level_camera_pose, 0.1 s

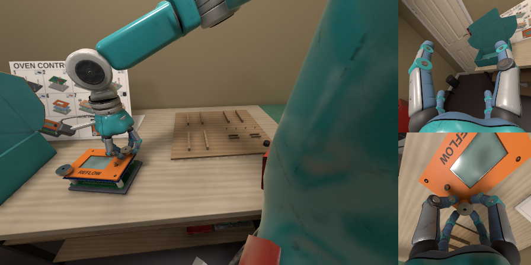R -211 267 280, -1 100 -1, 10 2 100, 33, tips 0 -23 122, 23 0 123, 0 23 123, -23 0 123. L -453 -26 -266, -60 7 80, 78 -17 60, 126, tips 0 73 123, 73 0 123, 0 -73 123, -73 0 123. Base. Head -55 36. Camera 342, 0 59 81, 100 0 0
R447567320499600499510502600033t500500500i500500500m500500500r500500500 L387494184440507580578483560126t500500500i500500500m500500500r500500500 B500500500 E500500

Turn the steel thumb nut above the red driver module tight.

R447567320501600498459502591036t500498500i502500500m500501500r498500500
